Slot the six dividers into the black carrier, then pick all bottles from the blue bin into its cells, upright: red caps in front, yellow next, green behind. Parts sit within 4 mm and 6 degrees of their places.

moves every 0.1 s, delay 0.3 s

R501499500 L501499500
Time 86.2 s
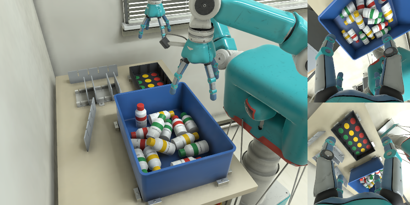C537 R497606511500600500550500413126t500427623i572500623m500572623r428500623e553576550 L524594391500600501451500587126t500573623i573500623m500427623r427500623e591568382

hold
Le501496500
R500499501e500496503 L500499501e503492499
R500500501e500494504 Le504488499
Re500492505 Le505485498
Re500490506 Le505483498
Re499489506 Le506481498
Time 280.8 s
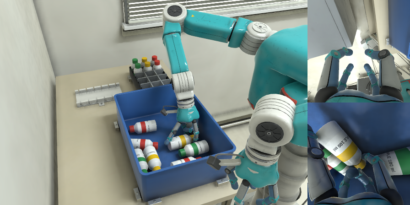C537 R529668413517594471587499549072t500397602i518500626m500483579r480500627e516585494 L547626328501600500428501570043t500528623i528500623m500472623r472500623e611558299

R496472499507506503500e501481493
R495474497509502505500e499483487
R493476496510499505500e498484483
R491480495510498504500e498486481
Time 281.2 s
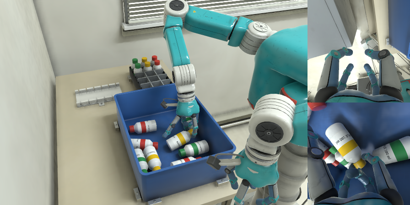C537 R527660413513595473591499541072t500398602i518500627m500483579r481500627e517581494 L547626328501600500428501570043t500528623i528500623m500472623r472500623e611558299

R490483494508497504500
R493487496508499504500
R497489497508502504500
R499491498507503504500
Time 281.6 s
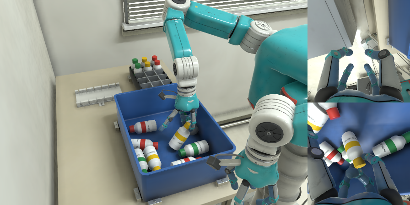C537 R524651412507599487591499542072t500398602i518500627m500483579r481500627e517574488 L547626328501600500428501570043t500528623i528500623m500472623r472500623e611558299

R499492498506502504500
R500495500504501502500
hold
R501498501
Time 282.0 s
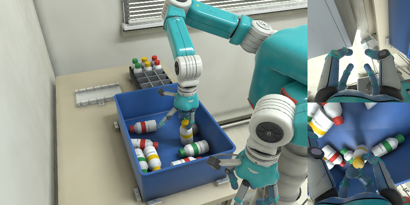C537 R522647411501600498592500540072t500398602i518500627m500483579r481500627e516570481 L547626328501600500428501570043t500528623i528500623m500472623r472500623e611558299

hold
hold
R500495500
R501491500
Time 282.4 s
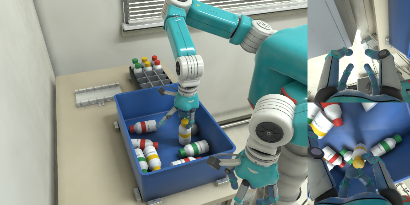C537 R522647411500600500592500540072t500398602i518500627m500483579r481500627e516569479 L547625328501600500428501570043t500528623i528500623m500472623r472500623e611558299

R501483500
R501475501500499500500
R501465501500498500500
R501457502500497500500
